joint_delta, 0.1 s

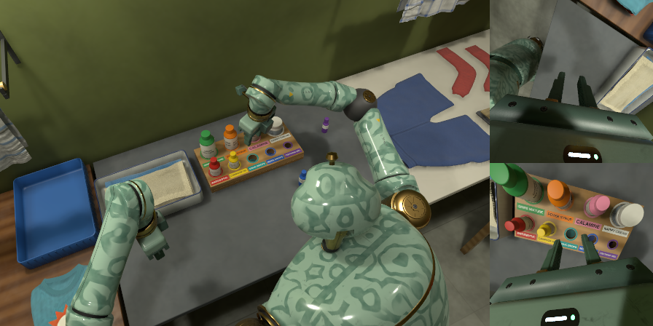R joints 134 30 -80 92 -128 126 7, 629 -132 135, 21 3 -98, 18 -98 1, 38. L joints 155 58 -88 110 -120 151 82, 480 285 191, 1 0 -100, 100 -6 1, 25. Torso joints 57. Base. Camera 63 326 967, 48 -36 -80, -64 -77 -4

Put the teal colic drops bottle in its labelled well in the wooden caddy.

R499541502524490510489500 L498500500501500499501500 B500500500
